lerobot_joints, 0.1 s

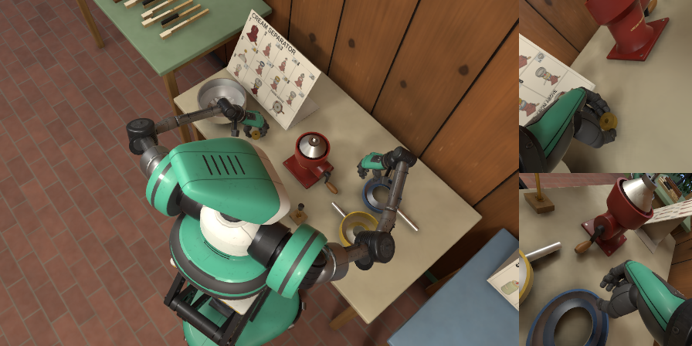R joints 59 32 -38 65 75 -90 -73, 575 -232 72, -2 -17 -99, 2 98 -17, 21, tips 15 29 124, 21 65 126, 4 65 125, -13 66 122, -28 68 109. L joints 42 61 -52 96 81 -43 -27, 518 247 18, 2 -2 -100, -69 73 -3, 34, tips 15 -22 124, 21 -71 125, 4 -72 125, -13 -69 122, -28 -71 110. Torso joints 215. Base. Camera -248 -277 1502, 38 25 -89, 56 -83 1
{"right_j1.pos": 59.0, "right_j2.pos": 32.2, "right_j3.pos": -38.2, "right_j4.pos": 64.7, "right_j5.pos": 74.6, "right_j6.pos": -89.5, "right_j7.pos": -72.6, "right_grip.pos": 22, "right_thumb_x.pos": 14.8, "right_thumb_y.pos": 28.8, "right_thumb_z.pos": 124.3, "right_index_x.pos": 21.3, "right_index_y.pos": 65.0, "right_index_z.pos": 125.7, "right_middle_x.pos": 4.1, "right_middle_y.pos": 65.3, "right_middle_z.pos": 125.1, "right_ring_x.pos": -12.5, "right_ring_y.pos": 66.0, "right_ring_z.pos": 122.0, "right_little_x.pos": -27.8, "right_little_y.pos": 68.0, "right_little_z.pos": 109.5, "left_j1.pos": 42.2, "left_j2.pos": 61.1, "left_j3.pos": -51.6, "left_j4.pos": 96.0, "left_j5.pos": 80.7, "left_j6.pos": -42.7, "left_j7.pos": -26.6, "left_grip.pos": 36, "left_thumb_x.pos": 15.2, "left_thumb_y.pos": -21.8, "left_thumb_z.pos": 124.3, "left_index_x.pos": 21.2, "left_index_y.pos": -70.7, "left_index_z.pos": 125.4, "left_middle_x.pos": 4.0, "left_middle_y.pos": -71.5, "left_middle_z.pos": 125.2, "left_ring_x.pos": -12.5, "left_ring_y.pos": -68.7, "left_ring_z.pos": 121.5, "left_little_x.pos": -27.6, "left_little_y.pos": -71.0, "left_little_z.pos": 109.5, "t1.pos": 214.8, "forward.pos": 0.0, "left.pos": 0.0, "turn_left.pos": 0.0}

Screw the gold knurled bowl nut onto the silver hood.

{"right_j1.pos": 59.1, "right_j2.pos": 32.2, "right_j3.pos": -38.2, "right_j4.pos": 64.7, "right_j5.pos": 74.6, "right_j6.pos": -89.6, "right_j7.pos": -72.6, "right_grip.pos": 22, "right_thumb_x.pos": 14.6, "right_thumb_y.pos": 28.7, "right_thumb_z.pos": 124.4, "right_index_x.pos": 21.3, "right_index_y.pos": 65.2, "right_index_z.pos": 125.8, "right_middle_x.pos": 4.1, "right_middle_y.pos": 65.4, "right_middle_z.pos": 125.2, "right_ring_x.pos": -12.6, "right_ring_y.pos": 65.9, "right_ring_z.pos": 122.0, "right_little_x.pos": -27.7, "right_little_y.pos": 67.9, "right_little_z.pos": 109.4, "left_j1.pos": 42.2, "left_j2.pos": 61.3, "left_j3.pos": -51.7, "left_j4.pos": 96.3, "left_j5.pos": 79.8, "left_j6.pos": -42.6, "left_j7.pos": -26.1, "left_grip.pos": 17, "left_thumb_x.pos": 16.3, "left_thumb_y.pos": -37.8, "left_thumb_z.pos": 120.3, "left_index_x.pos": 20.2, "left_index_y.pos": -63.9, "left_index_z.pos": 123.4, "left_middle_x.pos": 4.0, "left_middle_y.pos": -68.8, "left_middle_z.pos": 124.2, "left_ring_x.pos": -12.5, "left_ring_y.pos": -68.0, "left_ring_z.pos": 121.5, "left_little_x.pos": -27.6, "left_little_y.pos": -69.1, "left_little_z.pos": 109.5, "t1.pos": 214.8, "forward.pos": -0.1, "left.pos": 0.0, "turn_left.pos": 0.0}
